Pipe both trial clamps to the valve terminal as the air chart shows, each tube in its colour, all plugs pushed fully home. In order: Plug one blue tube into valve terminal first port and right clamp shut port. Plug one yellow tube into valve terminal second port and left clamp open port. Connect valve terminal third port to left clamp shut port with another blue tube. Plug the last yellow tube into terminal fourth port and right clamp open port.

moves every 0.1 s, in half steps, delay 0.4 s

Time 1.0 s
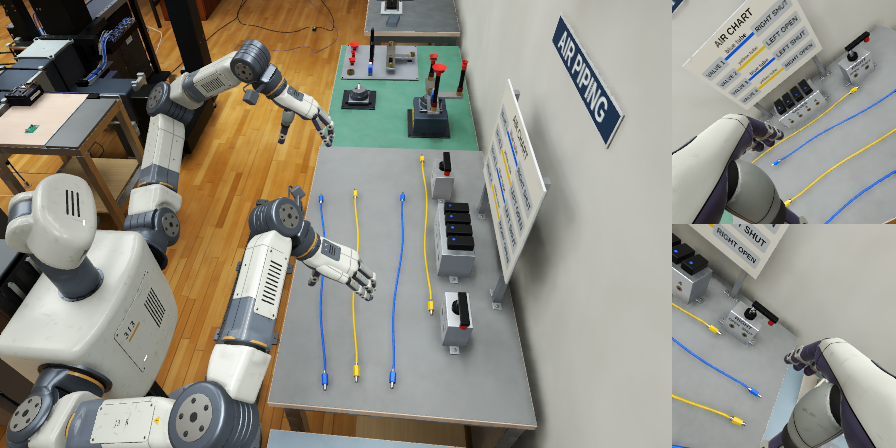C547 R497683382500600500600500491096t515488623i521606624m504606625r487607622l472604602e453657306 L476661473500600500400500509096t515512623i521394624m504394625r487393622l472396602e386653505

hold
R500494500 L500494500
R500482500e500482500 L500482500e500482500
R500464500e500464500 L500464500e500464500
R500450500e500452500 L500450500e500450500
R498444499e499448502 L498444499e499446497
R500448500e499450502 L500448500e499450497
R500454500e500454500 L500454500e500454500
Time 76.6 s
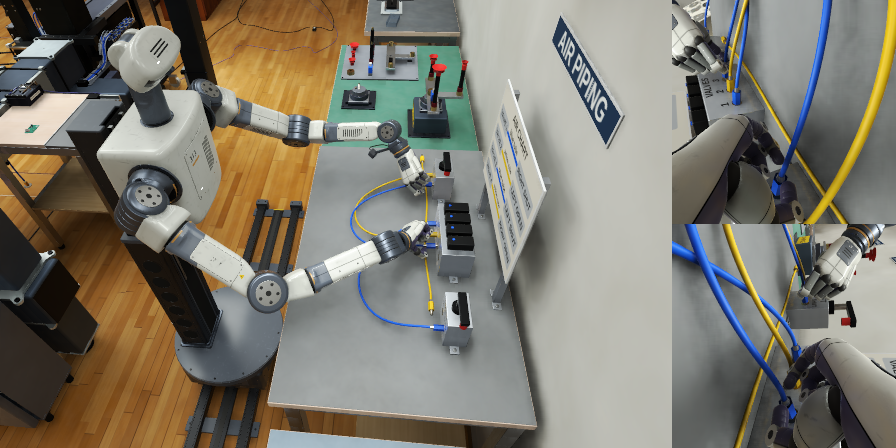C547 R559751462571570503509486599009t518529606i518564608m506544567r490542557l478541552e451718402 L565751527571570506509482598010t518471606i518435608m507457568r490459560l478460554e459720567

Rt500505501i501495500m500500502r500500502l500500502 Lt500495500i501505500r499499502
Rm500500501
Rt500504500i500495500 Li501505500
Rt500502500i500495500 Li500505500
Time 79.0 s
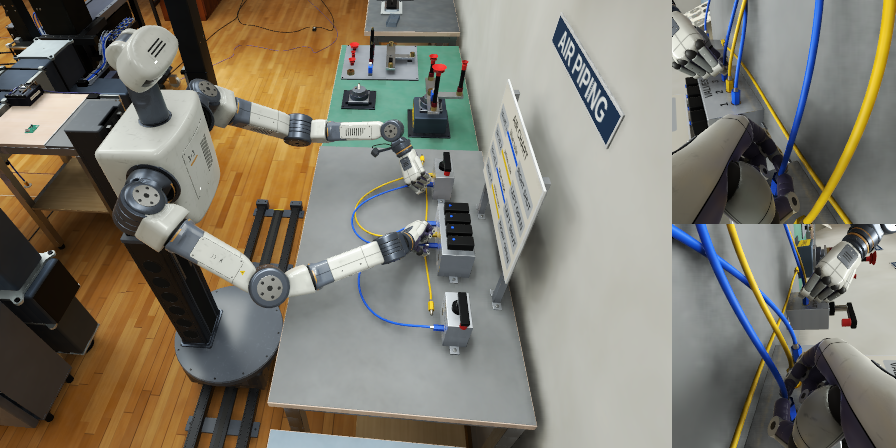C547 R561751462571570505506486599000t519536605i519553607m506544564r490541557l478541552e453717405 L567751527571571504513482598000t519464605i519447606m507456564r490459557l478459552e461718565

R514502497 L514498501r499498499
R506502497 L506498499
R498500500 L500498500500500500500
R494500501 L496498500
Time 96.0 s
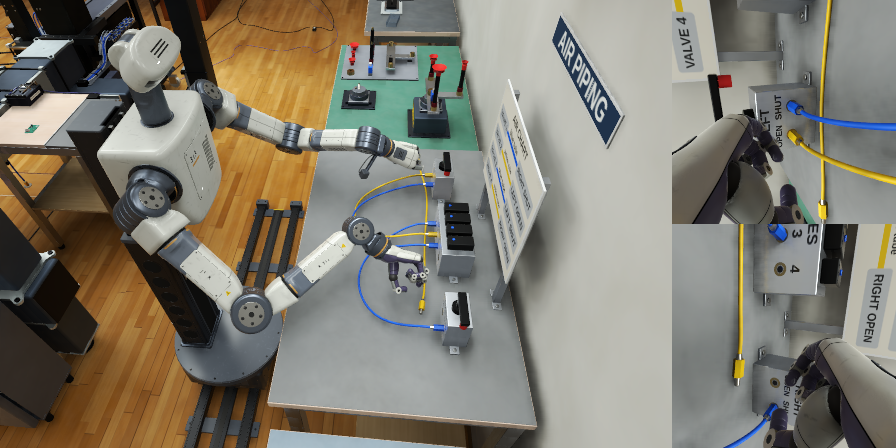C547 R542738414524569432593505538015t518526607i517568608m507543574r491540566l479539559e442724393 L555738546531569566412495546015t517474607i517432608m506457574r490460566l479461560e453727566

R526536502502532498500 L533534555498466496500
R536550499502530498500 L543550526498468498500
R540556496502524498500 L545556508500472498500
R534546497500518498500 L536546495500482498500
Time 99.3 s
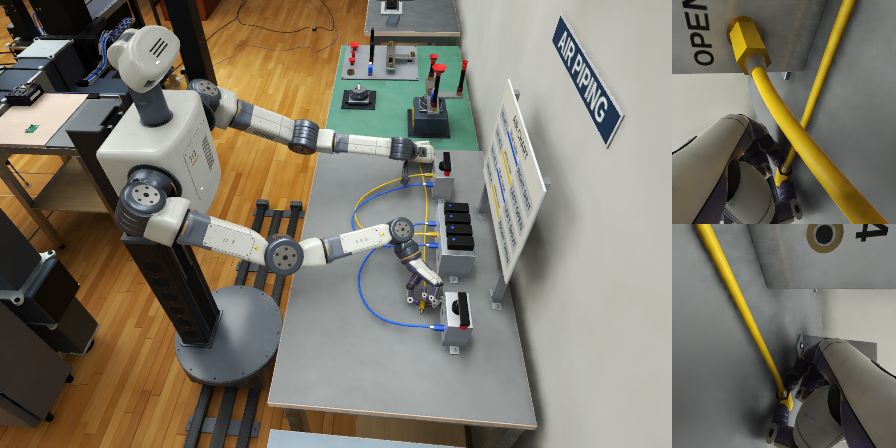C547 R551760414480571432597505477006t518531607i518561608m507543574r491540566l479539559e459712425 L567760574493571570400496495007t518469607i518438608m506457574r490460566l479461560e466716553

Rt500502499i500499499 Lt500497498i500501499
Rt500508497i501495497m500500498r499500498l500501498 Lt501492497i501505497m500500497r500500498l500499498
Rt501512495i502492494m500500497r500500497l501500497 Lt501487495i502509495r500500497l500500497
R500504500t501512495i502489494m500500497r500500497l501501497 L500506500t501488495i502511494m500500497r500500497l501500497
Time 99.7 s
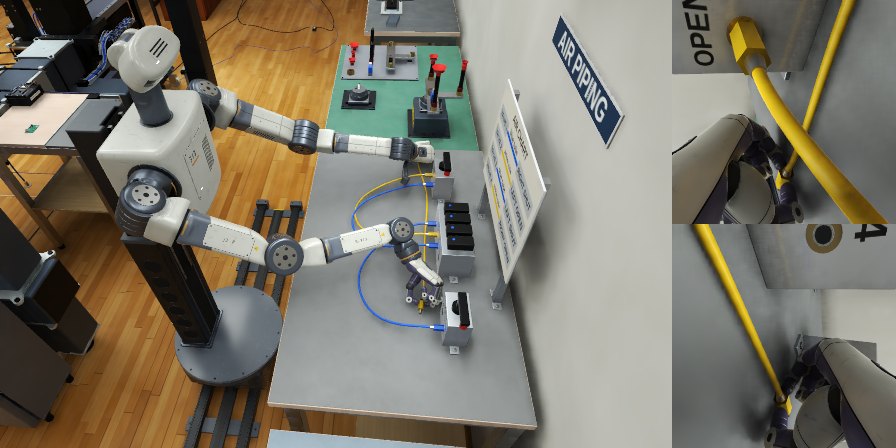C547 R551760414480571432597505477007t517527607i519555608m507543574r491540566l479539559e459712425 L567760574493571570400496495007t518472607i519443608m506457574r490460566l479461560e466716552

R502502498t501512494i503486493m500500497r500500497l501501497 L500504500t500488494i502513493m500500497r500500497l501500497
R500498500i501487493m500500497r500500497 L498498500m500500497r500500497
R496490500m500500497r500500497l500500498 L492488503m500500497r500500497l500500498
R486478501500496500500t500509494m500500497r500500497l500500498 L476478504502504500500t500492496i502512494m500500497r500500497l500500498
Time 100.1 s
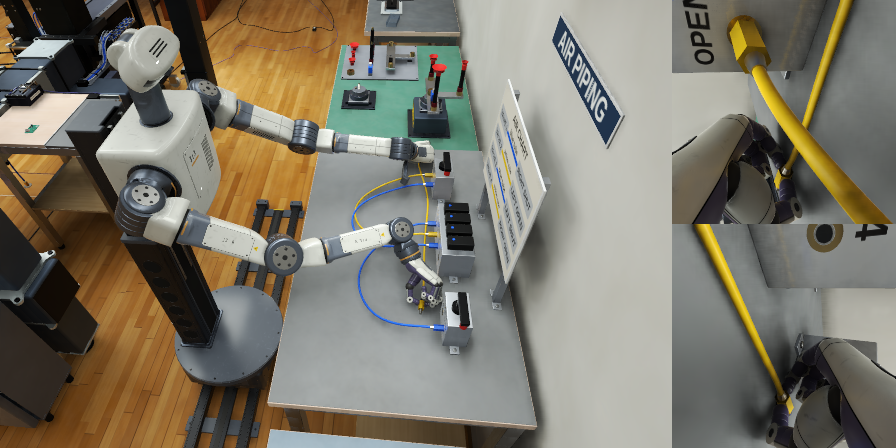C547 R550760414480571432597505477004t518530607i519556608m507543573r490540564l479539558e459712425 L567760574493571570400496495004t518469606i519443607m506457572r490460564l479461558e466716553

R474470504500492500500t499505496i501491495m500500497l500500498 L454470504502508500500t500496498i501509496m500500497l500499498
R460472506500490502500t499504496m500500497r500501498l500501498 L430470504500510500500i501508496m500500497r500499497l500499498
R451476509498490502500t499505496i501490495m500500497l500501498 L412476504500512502500t499495497i501509495m500500497
R443486509498490502500t500506495i502489494r499501498 L400486507500512502500t500493496i502510494m500499498l500499499e419546576
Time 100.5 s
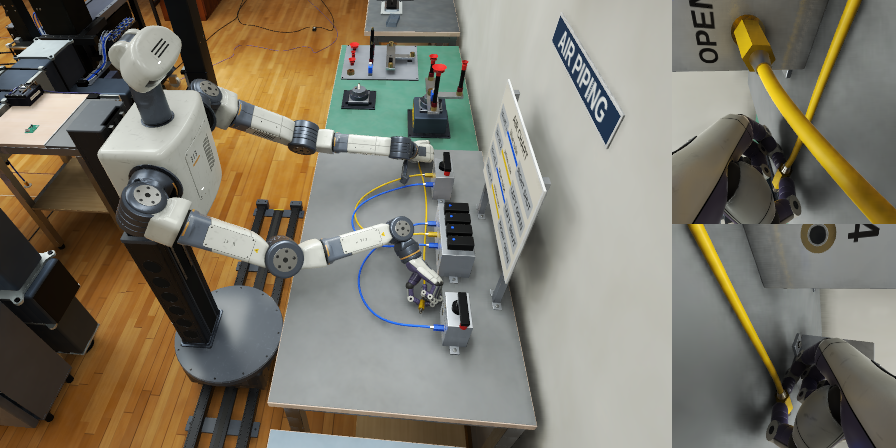C547 R550758414480571432597505477002t519532608i520556609m507543568r490540560l479540554e459713424 L566758574493571570400495495002t518467606i519443608m506457568r490460560l479461554e465717554

R439492510498488500500t500508495i502488493m500501498r499501499l500501499 L392492508502510502500t500492495i503511493m500499498r499499499l500499499e415538576
R437494510500490500500t500509494i500487492 L388494506500510502500t500491495i503513493m500499499
R437496510500490502500t501510494i498487491m500501499r500502499 L386496506500510502500t500490494i500513492r499498499l500499499
R437496512498490502500 L386494506500510502500
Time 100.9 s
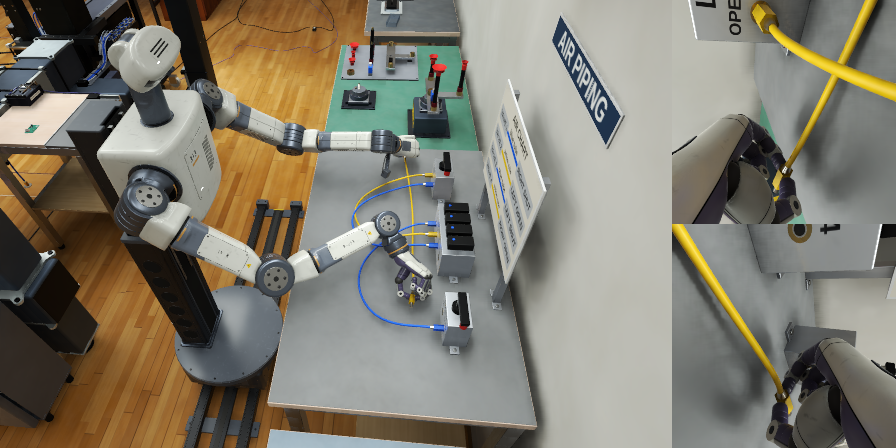C547 R543753415484571431598506483002t518532607i519556608m507543565r491541558l479541552e453720415 L554753574498571571400495502002t519467607i518443608m506457565r490459557l479460552e453727565

R439496512498490502500t500510493 L388496508500510502500
R439494512498490502500i503487492 L386496506500510502500
R437494510500490502500 L386496506502510502500
R443494509500486502500e467512467 L398492499502512502500
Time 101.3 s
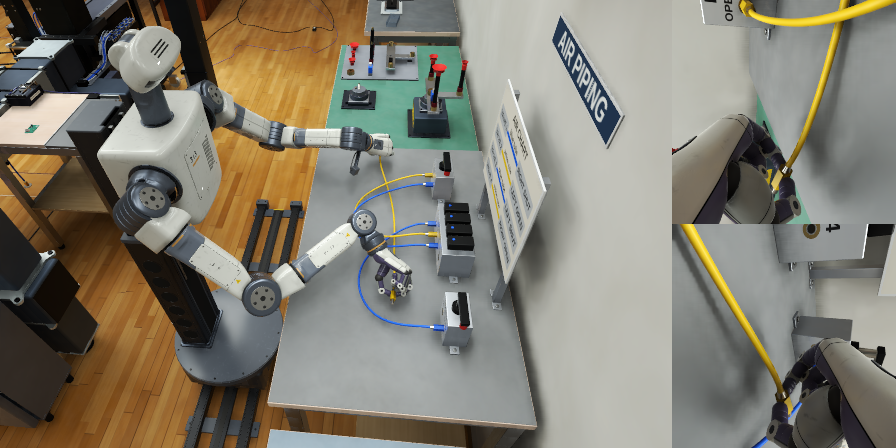C547 R529752418490571430600506492003t519532608i519556609m507544563r490542556l478542551e445728407 L529752576504570571401495511003t519467607i518444608m506455563r490458556l478458551e435733580

R454492506498482502500 L415490488500516502500
R472488501498476502500 L445488471500522502500
R490484497498472502500t499508494i503488493 L480484454502530504500
R509480493498468504500t499504496i502491495m500501499 L516480438502534504500
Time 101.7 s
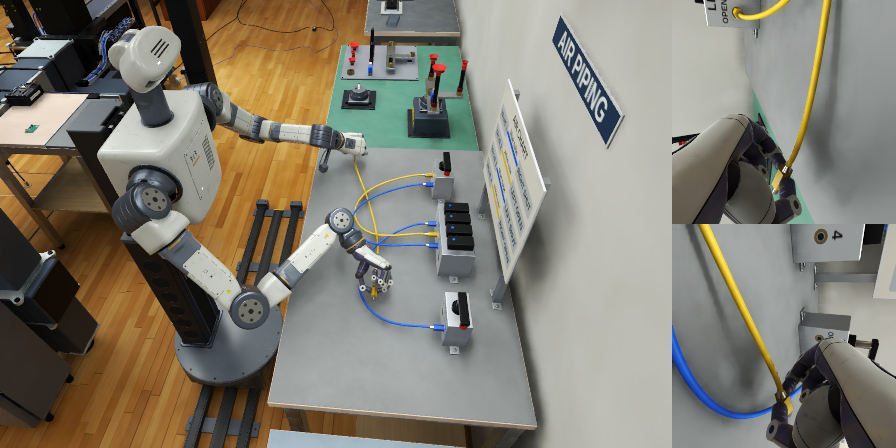C547 R517750420496570429600506500003t519532608i518556609m507545563r490543556l478542551e437733401 L507751577509569571402494519002t519467607i518443608m506455563r490457556l478458551e416733592

R525478490498464504500t498503497i501492496 L544478428502536504500t499494496i502510494
R537478487500464502500t498504496i502491495 L565480424502536502500t499497498i502507496m500499499
R541480488500464502500t498505495i502490494 L577480423502536502500i502508496
R543482488500466502500t499506495i502489493m500500501 L577482421500534502500t499495497i502509495
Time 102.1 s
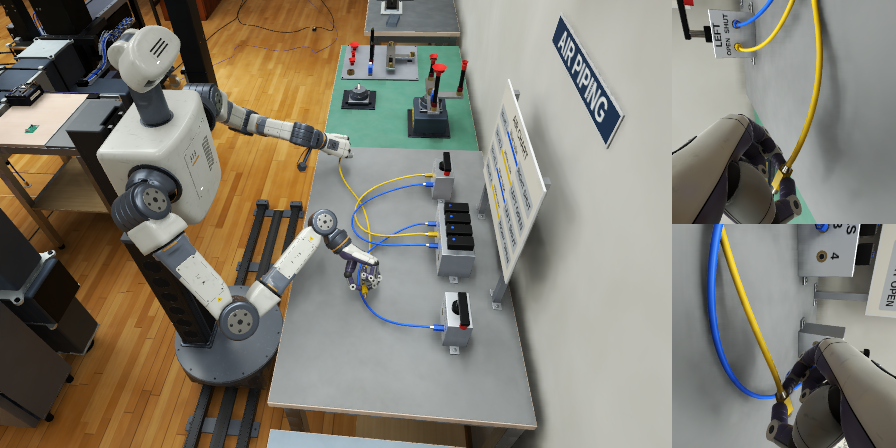C547 R512747420508569428598508518003t519532608i518556609m507545563r490543556l478542551e431734393 L498748570521569569407493536002t519467607i518443608m506455563r490457556l478458551e406729599

R541482486498468502500t500508494i503487492 L573482417500532502500t499494496i501510494
R533488485498470502500t500509493i503486491 L560488410500530502500t500492495i502512493
R527492485500472500500t500510493 L547490399500528500500t500491495i502513492
R521496486500476500500 L536496392500526500500t500490494i503514491
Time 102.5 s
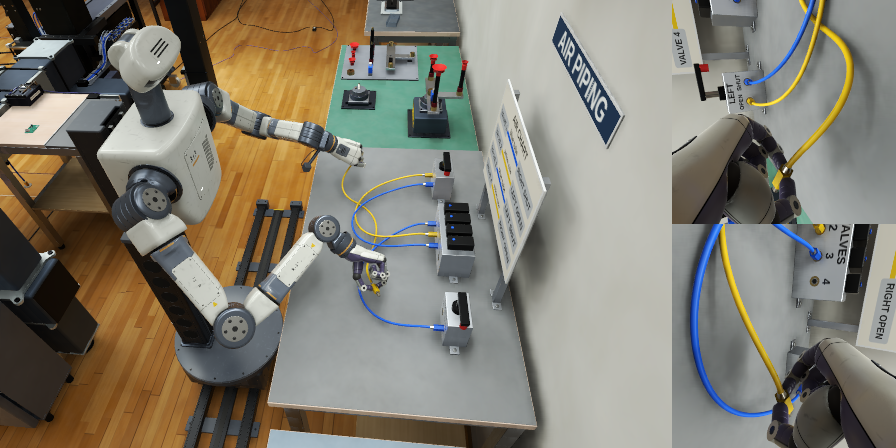C547 R520743418524569431590510542004t518532608i518556609m507546562r490543556l478542551e431730386 L512743554537568563419490558003t518467607i519443608m506454562r490457556l478458551e418730594

R519496484500478502500 L530496389500524500500
R519496486500478502500t499508494i502487492 L530498389502522502500
R519498484500478502500t499504496i502491495m500500499 L530498387502522502500i502513492
R519500486500478502500t499503497i501492495 L528498387500522500500t500491495i502512493
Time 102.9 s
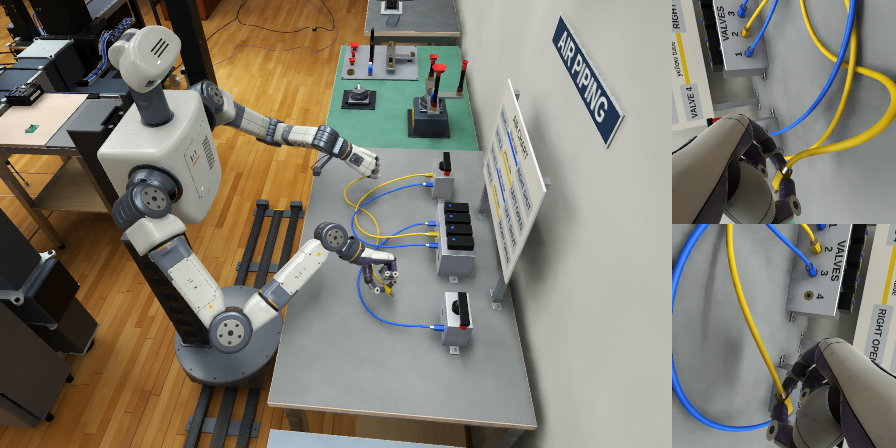C547 R527741416537568437580512559004t518532608i519556609m507546563r490543556l478542551e432725380 L524741534548568555433489573003t518467607i520444608m506454562r490457556l478458551e433732584

R519498484500478500500 L528498385500524500500t500490494i502513492
R519496486500476500500 L528498387500524500500t500491495
R519498484500476502500 L530498389500522502500t500490494i503514491
R519498484500478502500 L528498389500522502500
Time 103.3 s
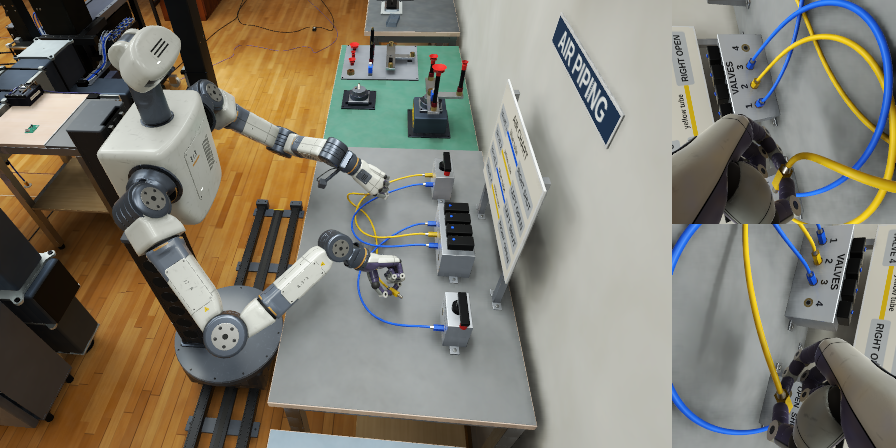C547 R531740413545568443570513571003t518532607i521556609m507546562r490543556l478542551e431722376 L531741511555568548445486582003t518467607i518444608m506454562r490457556l478458551e444733570

R519500484500478500500 L530498387500522500500
R519498484498478500500 L528498389500522500500i503513491
R519498486498478502500 L528498389500524500500
R521502486500476502500 L531502395500526502500
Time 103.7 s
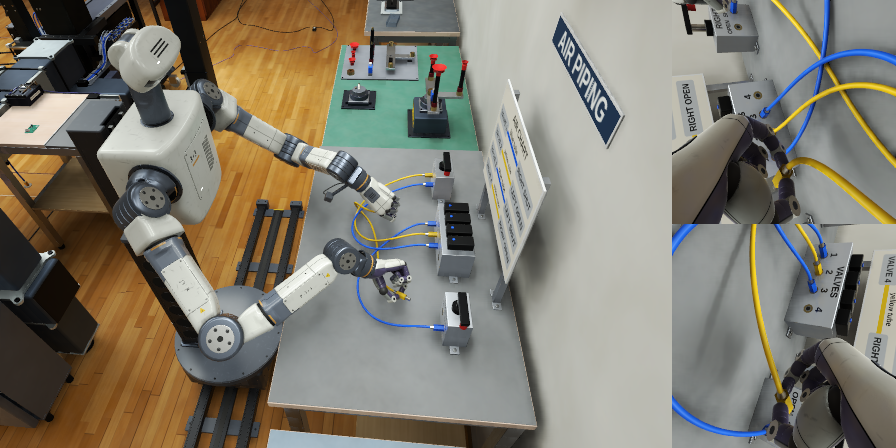C547 R535740411552569449559514580004t518532607i519556609m507546562r490543556l478542551e430718372 L536740491561568540457486589003t518467607i521444608m506454562r490457556l478458551e453731555

R525512486500474502500 L534510409500526502500
R529524487498472502500 L536524432500528502500
R537536493498468502500 L540538458500532502500
R538542497500468502500 L542544480500532502500
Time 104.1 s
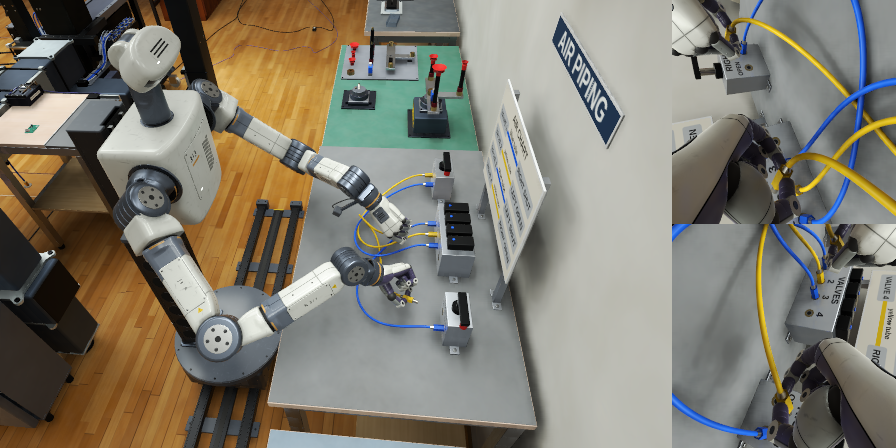C547 R540740408560569458544516589004t518532607i519556609m507546562r490543556l478542551e431714369 L543740464567568529474485595003t518467607i519444608m506454562r490457556l478458551e460725539

R538540497500470502500 L539540492500530500500
R530530497498476502500 L532530497500524500500
R520516498498484500500 L522518500500516500500
R510506501500492500500 L510506501498508500500t500492496i502511493
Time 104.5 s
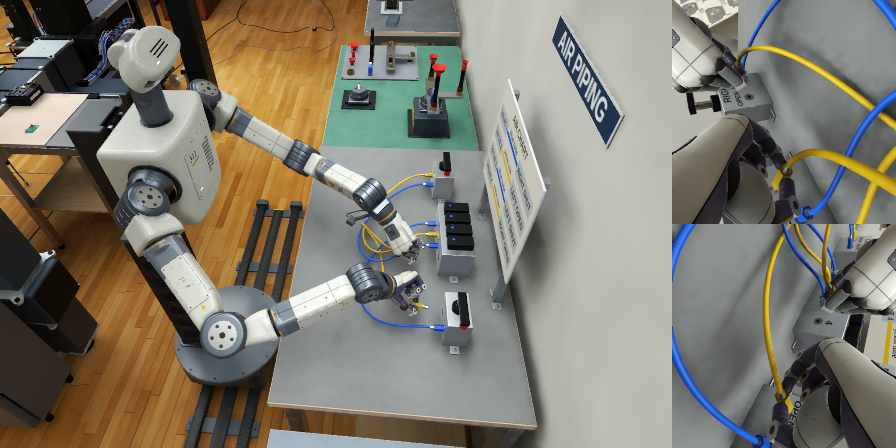C547 R546745406566569471524517595004t518532607i519556609m507546562r490543556l478542551e434711370 L551745451570569516494483598003t518467607i519444608m506454562r490457556l478458551e465718528

R504500502500496500500 L502502502t500496498i502508495
Lt499497498
R500500500
Li500508495
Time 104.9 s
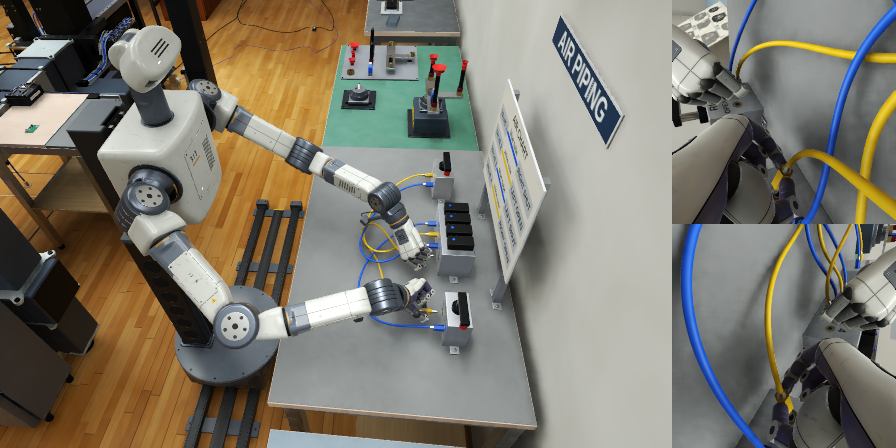C547 R552751406569570480510518598004t518532607i519556609m507546562r490543556l478542551e440711375 L557751450572570506509482598003t518467607i519444608m506454562r490457556l478458551e467714526

hold
hold
R502498498 L504500500500498504500
R506498495500498500500 L510500499501496508500e515474489
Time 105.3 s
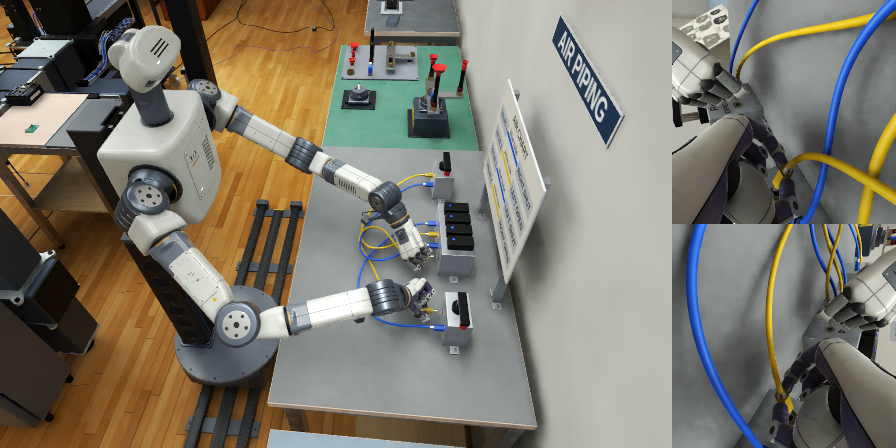C547 R553751406569570481509517598004t518532607i519556609m507546562r490543556l478542551e441711376 L557751450572570505509483598003t518467607i520444608m506454562r490457556l478458551e467714526

R510498495500496500500 L514500497501496510500e516466482
R512500497500496500500 L516500499503496510500e512466481
R512502501 L512502497e508476481
R510504503 L512502497500498502500e507480487
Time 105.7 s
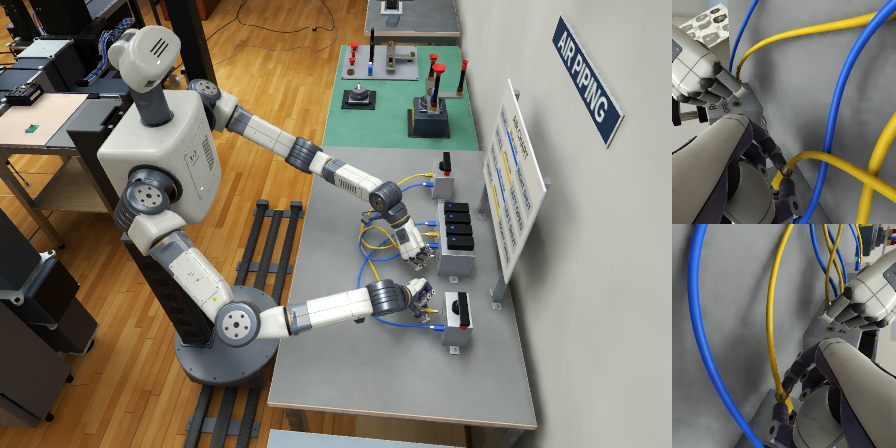C547 R553751406569570481509518598004t518532607i519556609m507546562r490543556l478542551e441711376 L557751450571570506509483598004t518467607i518443608m506454562r490457556l478458551e467714525

R510502503 L510502497e505484491
R512500501 L512498499e505482491
R514498499 L512496501e505484491
R516496497t498503497i501491495m500500501 L516496503t499495497i502509494m500501501e505480491
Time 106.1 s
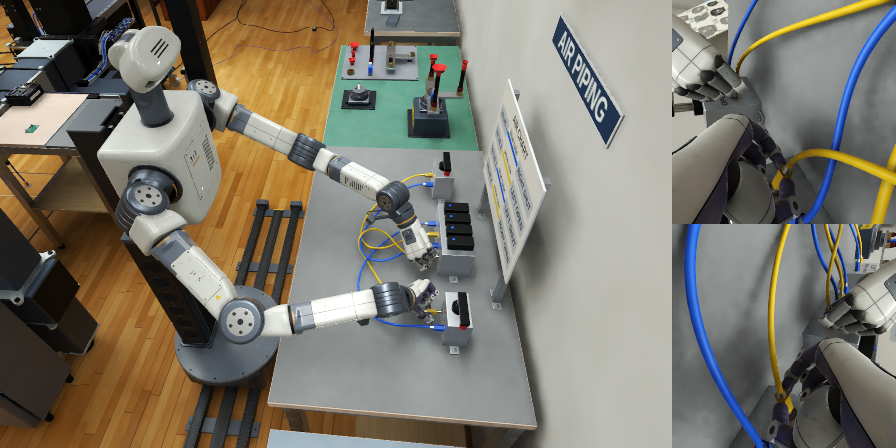C547 R555751405569570483507518598004t518532607i519556609m507546562r490543556l478542551e443710378 L560751449566574508507482598004t518467607i518443608m506454562r490457556l478458551e470707522

R516498495t498505496i501490494 L518496502t499494497i502511494e505480489
R516500495t498506495i501488493 L516498503t499492496i502512493e505482489
Rt498507495i502487492 L514496503t499491495i503513492e503488494
Rt499508495i501486492 Lt498490495i501513492
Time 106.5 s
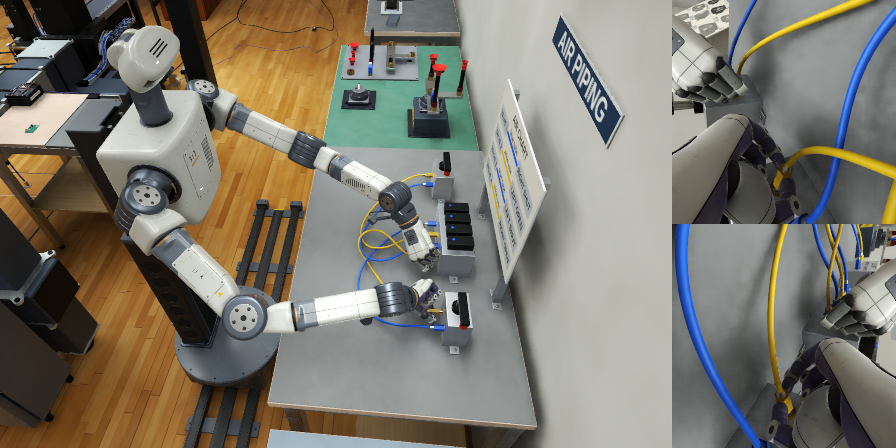C547 R557751405569570483507518598004t519532607i519556608m507546562r490543556l478542551e445710380 L561751449566574508507483598004t519468607i518443608m506454562r490457556l478458551e471704520

Rt499509494i498486491 Lt498489494
hold
Rt500509494
hold
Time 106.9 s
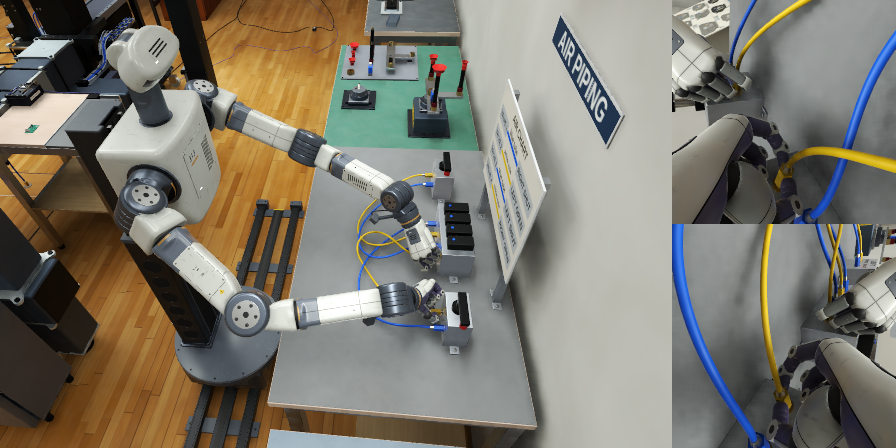C547 R558750405569570483507518598003t518533607i523556608m507546563r490543556l478542551e446709381 L563750449567574508507482598003t520468607i521444608m506455563r490457556l478458550e472701519

R508500497t500506498i502491495 L510500503t499494497i501508496
R502500498t500501499i500498499 L504500502t500499499i500502499
R498500498t500498500i500502500 L498500500t500502500i500498500e503498514
R494502501t500496501i499504500 L494500501500500498500t500504500i500496500e508498519
R488504501500502500500t500493501i499508500m500499502r500499501l500499501 L490502501500502496500t500506501i500495500e504504526
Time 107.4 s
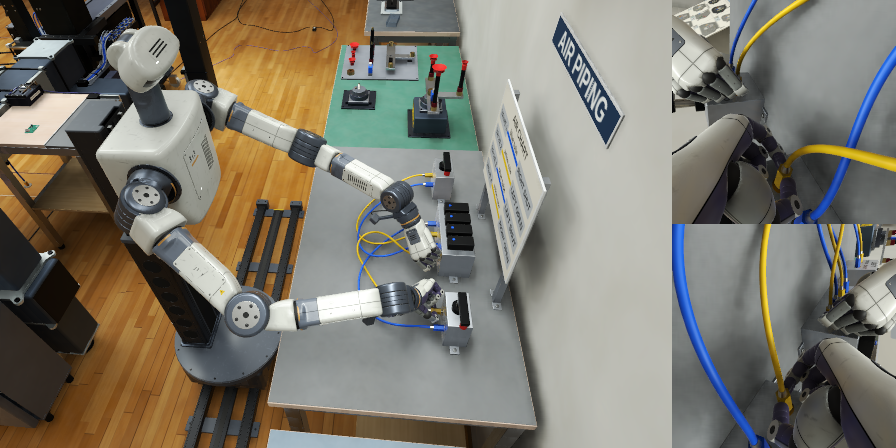C547 R558750405569570483507518598003t518533607i518557609m507546563r490543556l478542551e446709381 L562751449567574508507483598003t520467607i520444608m506455563r490457556l478458550e472702519

R482504500500504500500t499495500i499507499m500499505r500499502 L482504502499504494500t500504500
R480504500500504498500t500500499i500504499m500500506r500498506l501498505 L478504504499506494500t499499500i499496500m500501505r500501504l500500502
R484502501t500503499i500500499m500500506r500499504l500499503 L480504504499504494500t498498499m500500506l500501503
R490504501m499500505l501499505 L488502503500504496500t498498499i498498500m500500506l501503504
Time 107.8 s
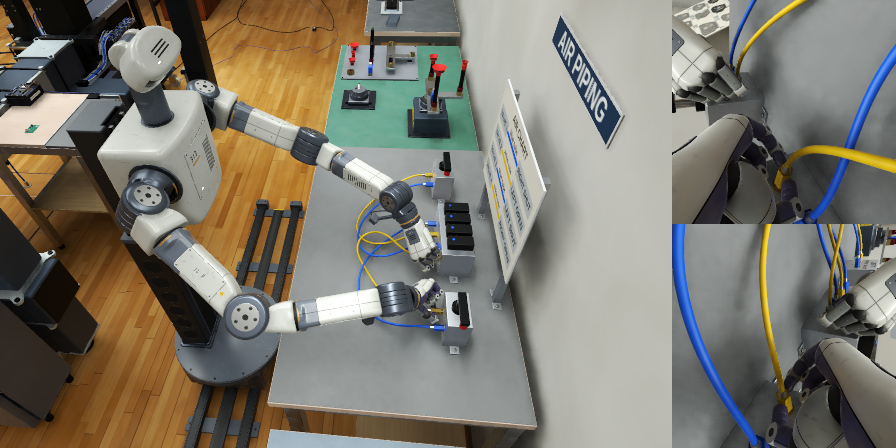C547 R557750405569570483507518598008t518530608i518560609m507545563r490543556l478542551e445709380 L562750449568573508507482598007t520470607i520440608m506455563r490457556l478458551e473701521

R496502500m499499504r500498503l500499504 L494502501500502498500m500500506r501503504l501501504
Rm500500502r500498503l501499504 Li499500500m500501505r501502504l500500502
Rm500500502r500499503 Ll500500502
Rm500500502 Lr500500502l500500502
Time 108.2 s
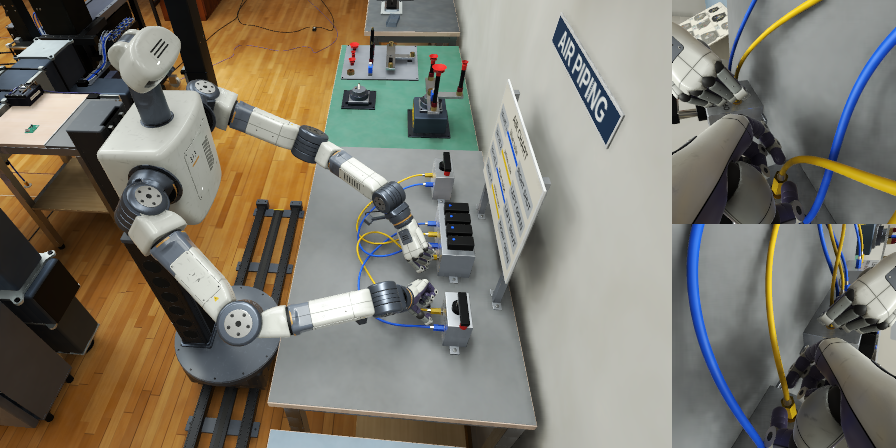C547 R554751405570569481509518598011t518528607i517565608m507545570r490541561l478540555e441711377 L558751449571570506509483598010t519471607i519436608m506456568r490458559l478459553e473705528

Rr500501501 Lm500500501r500500502
Rr500501501 Ll500500502
Rt500505500i501495500r500501501 Lt500495500i501505500r499499502l501501502
hold
Ri501495500r500500501 Li501505500
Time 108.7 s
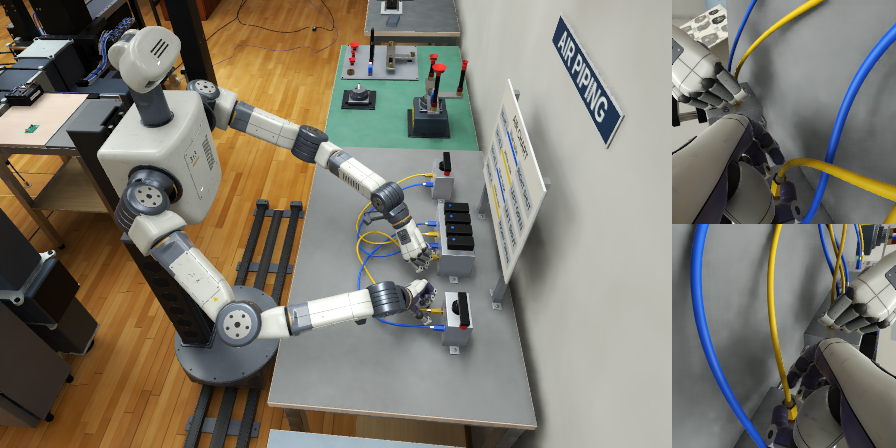C547 R554751405570569481509518598010t518529607i517565608m506544574r490539564l479539559e441711376 L558751450571570505510482598010t518471606i518435608m506457573r491460564l478460557e472705529

Ri500495500 Li500505500
Rt500501500i500495500 Lt500499500i500505500
Rt500502500i501495500 Lt499498500i500505500
Rt500503500i501495500 Lt500497500i501505500
Rt500503499i501495499 Lt500497500i501505499
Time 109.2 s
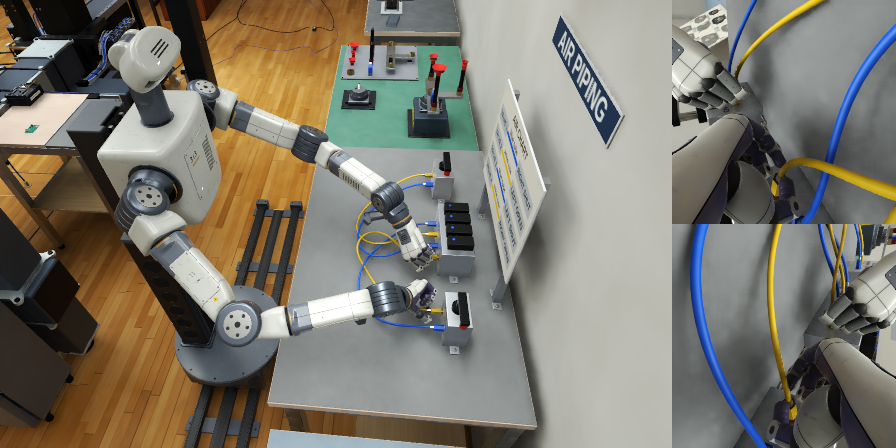C547 R554751405570569481509518598003t518534607i518560608m506544574r490540566l479539559e441711376 L558751450571570505510482598003t518467606i519440608m506457574r490460566l479461559e472705529

Rt500499499i500497499 Lt500499499i500503499
Rt500502498i500497498m500500499r500500499 Lt501496497i501505497m500500498r500500497l500500498
Rt501506496i501494496m500500497r500500497l500501498 Lt500494497i501506496m500500497
Rt501509495i502492495l501500497 Li501506496m500500497r500500497l501500497
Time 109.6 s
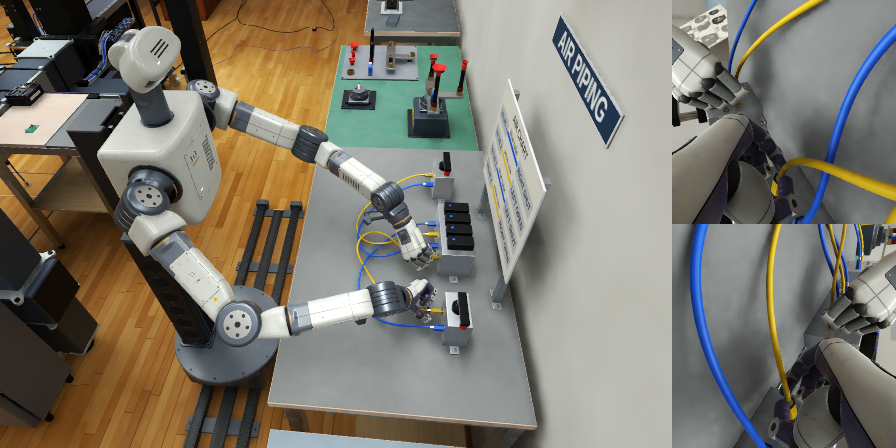C547 R554751405570569481509518598000t518535607i519554608m506544574r490540566l479539559e441711376 L558751449571570505510483598000t517465607i519445609m506457574r490460566l479461559e472705529

R500498500t501509496m500500497r500500497l501500497 Lt500494497m500500497r500500497
R502498500i500492496m500500497r500500497l501500497 L504500500i501506497m500500497l501499497
R506498499i498494497m500500497r500500497 L508500499500502500500m500500497r500500497
R512500499500498500500t501508496m500500497r500500497l500500498 L512498499t500493497i501507496m500500497r500500497l500500498
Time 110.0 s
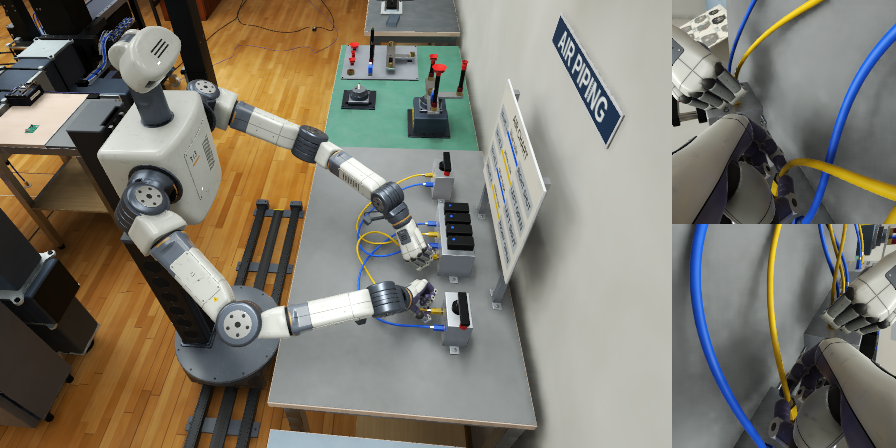C547 R554751405570569481509518598000t518535606i519553608m506544573r490540565l479539559e441711376 L558751450571570505510482598000t518465606i519447608m507457572r490460564l479461558e472705529

R518500498500496500500t501509496i499493496m500500497r500500497l500500498 L518500500500502500500t500492497m500500497l500500498
R522500496m500500497l500500498 L524500502500504500500t500491496i502508495m500500497r500499497l500500498
R526498496502498500500m500500497r500501498l500501498 L528502501i502509495m500500497l500499498
R528500495502498500500m500500497 L528502499500502500500
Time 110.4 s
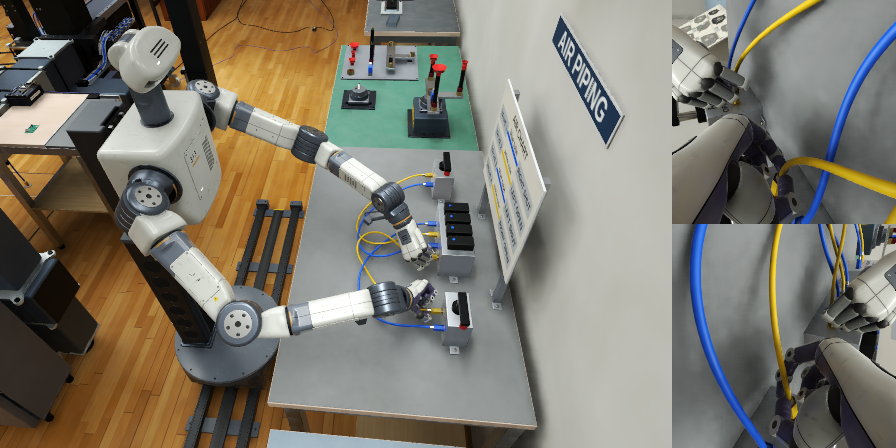C547 R554751405569569481509518598000t518537605i522550607m506544569r490540561l479539555e441711377 L558751449571570505510482598000t518464606i519447608m507457569r490460561l479460555e472705528

R530498495r499501499l500501499 L526502500500502500500m500499498r500499499l500499499e505482486
R528496493500500500500m500501498r499501499l500501499 L522500500
hold
Rr500501499l500501499 Lr500499499l500499499
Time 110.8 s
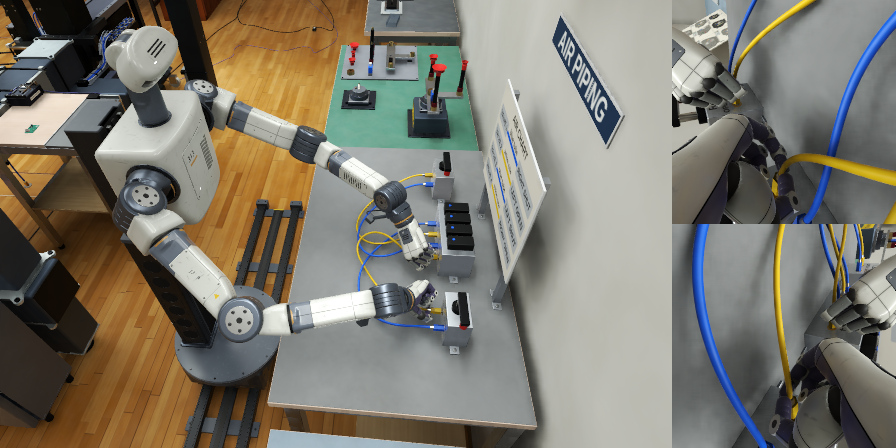C547 R555751405570570483507518598000t519538604i519551606m506544565r491540558l479539553e443711379 L559751449571570504513482598000t520464604i521448606m507457565r490459558l479460552e473704526

Rr500501499
Rr500502499
hold
R528494495
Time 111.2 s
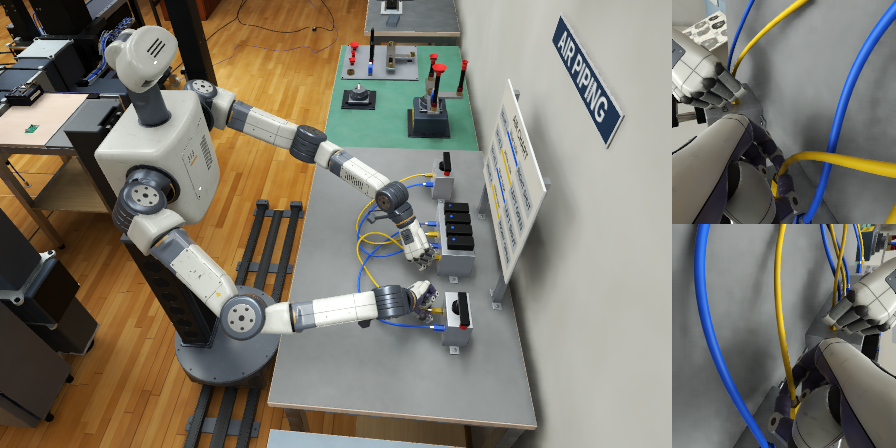C547 R555752405569570484505517598000t520539604i520549605m506545563r490541557l478541552e444710380 L560751449571570503514482597000t519464604i519448606m507456563r490459557l478459551e473703525

R530494495
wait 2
R532492495
hold
R534492495
hold
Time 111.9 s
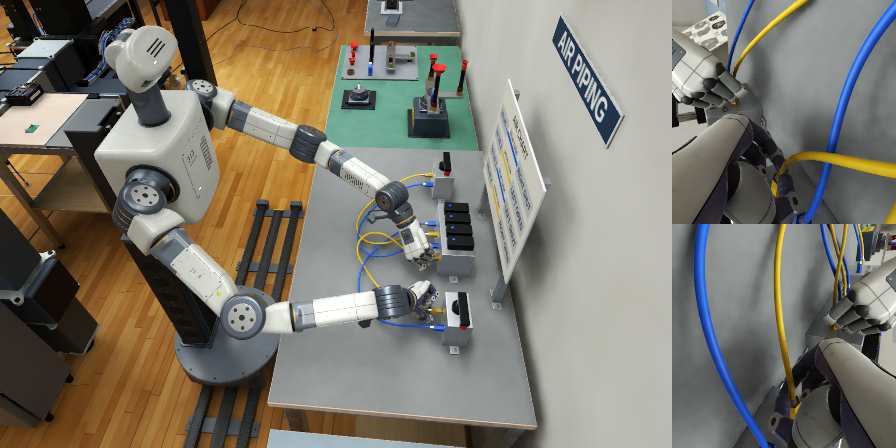C547 R555752405569570484505517598000t520539604i520549605m506545563r490543556l478542551e444710380 L560751449571570503514482597000t519464604i519448606m507456563r490458556l478458551e473703525

hold
R524494496i501494498 L518498500
R520494496 L514498501
R510496497 L508498501
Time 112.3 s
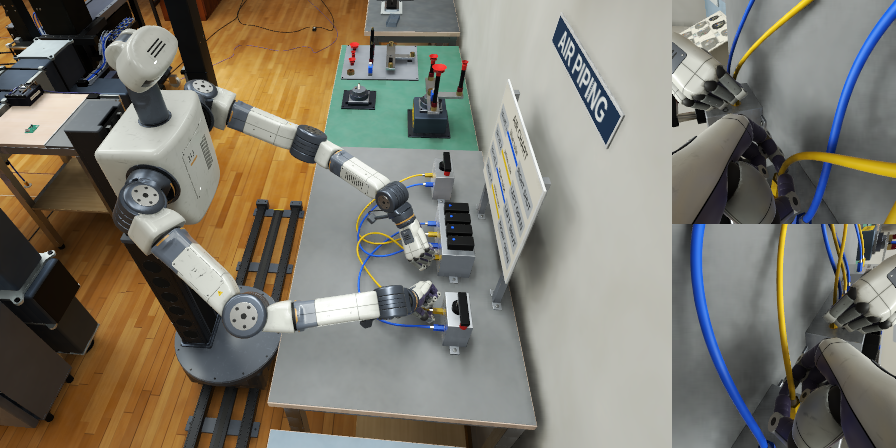C547 R556752405569570484505518598000t520539604i520549605m506545563r490543556l478542551e445710381 L560751449571570503514482597000t519464604i519448606m507456563r490458556l478458551e473703525

R502496500 L500498500
R498498500 L498498500
R494498501t499509496i501493496 L496498500
Lm500499500r499499500
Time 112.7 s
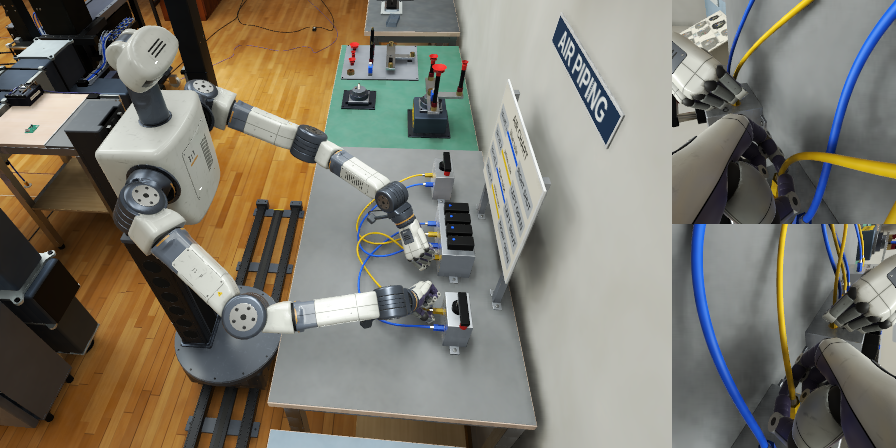C547 R556752405570570484505517598000t520539604i520549605m506545563r490543556l478542551e445710380 L560751449571570503514482597000t519464604i519448606m507456563r490458556l478458551e473703525

Rt499506497i501495497 Lt500492497i501507496
Rt499504498i500497498 L498500500t500494498i501506497
hold
Ri501496498m500500501
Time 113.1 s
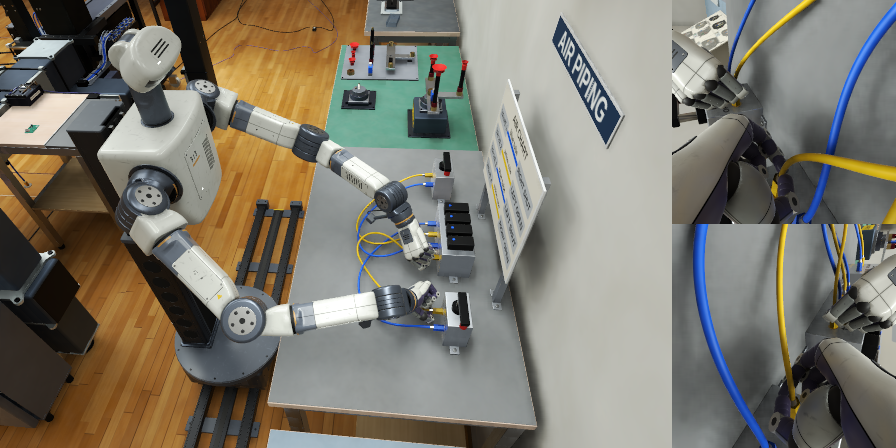C547 R556752405570570483506517598000t519539606i520549606m506545563r490543556l478542551e443711379 L560751449571570503513482598000t519464605i519447607m507456563r490458556l478458551e473704528

Rl500500501 Lt500493497
Rr500500501
R498496500
hold
hold
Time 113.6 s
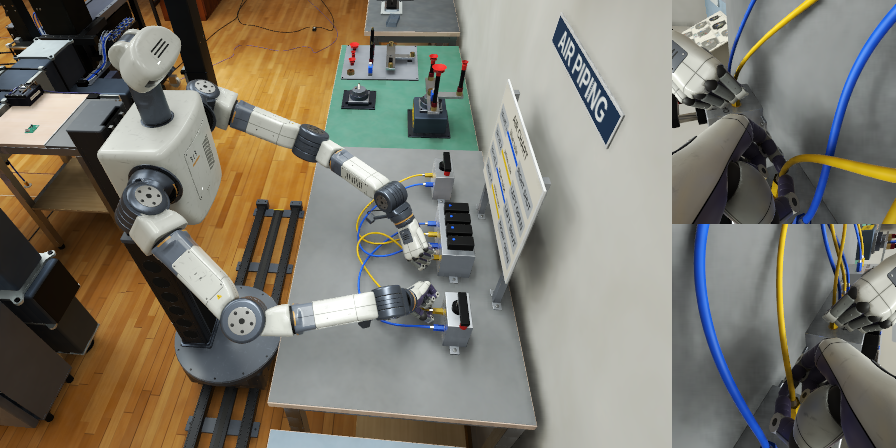C547 R555752405570570484506517598000t519539606i520550607m506545563r490543556l478542551e443711379 L559751449571570503513482598000t518464606i519447608m507455563r489457556l478458551e473704528

hold
Rt499503498i500498498m500500501r500499500
Rt499498499i499504499m500499505r500499502l500500501
Rt499493500i499512500m500498508r500498504l500499505
Rt499491502i498514501m500499505r500498508l501498504
Rt499491502i498511501m500500502r500499506l501499503
Rt500496500i499505500m500500504r500499505l500500502
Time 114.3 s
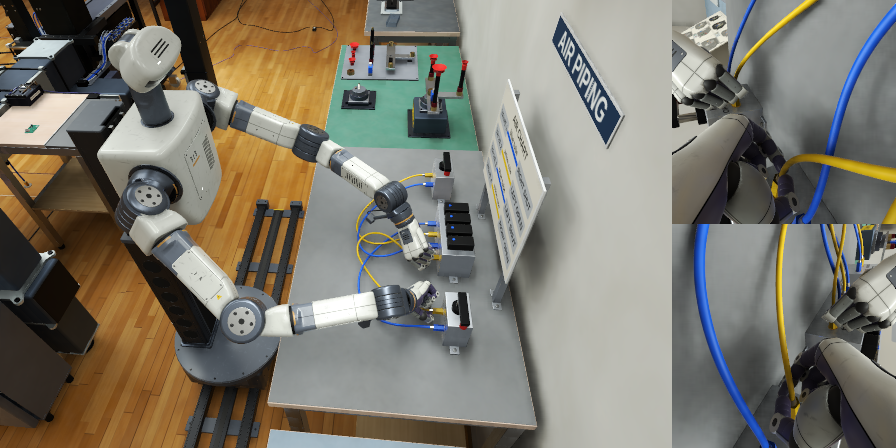C547 R555752405570570483506517598000t518539606i520550607m506545564r490543557l478542552e443711378 L559751449571570503513482598000t518464606i519447608m507455563r489457556l478458551e473704528

Rt500499499m500500504r500500502l500500502
hold
R498498500l500500501
R498496502500502500500i500499500l500500501e497494492
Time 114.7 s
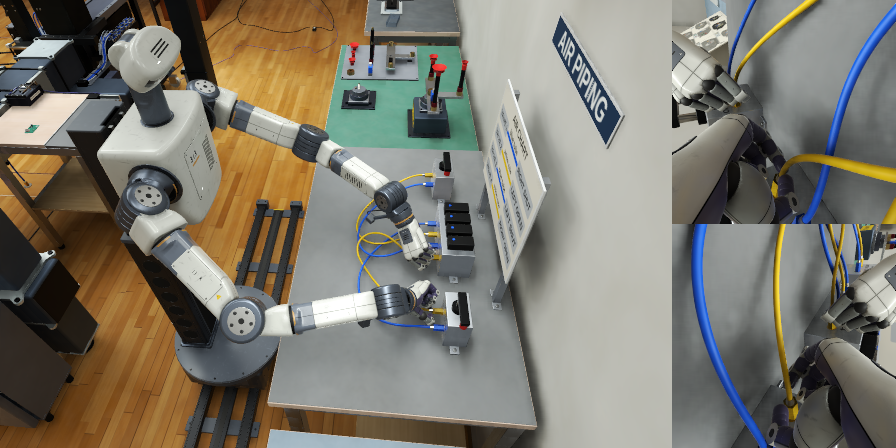C547 R555752405570570484506517598008t517530607i518563608m506543570r490540564l478540556e443711378 L559751449571570503513482598000t518464606i519447608m507455563r489457556l478458551e473704528

R498496502500504498500
R498494500500506498500l501499501
R496496500l501499501
hold
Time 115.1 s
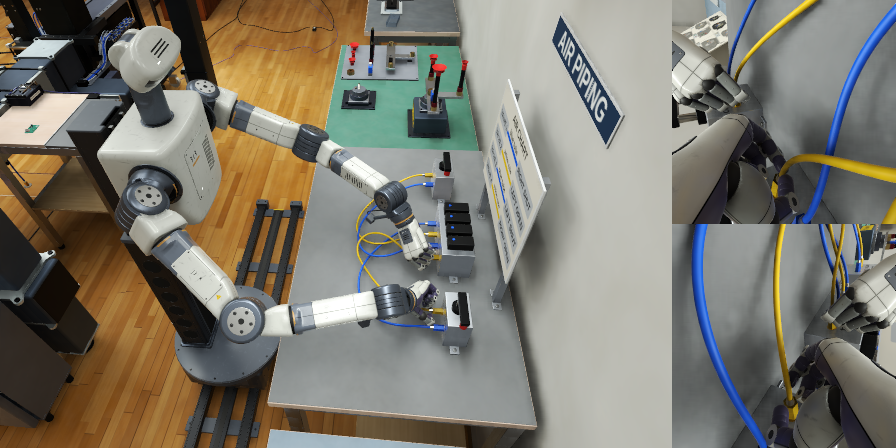C547 R555752405570570483506517598010t517529606i518565607m506543574r490540566l478540558e443711378 L559751449571570503513482598000t518464606i519447608m507455563r489457556l478458551e473704528

hold
hold
hold
hold
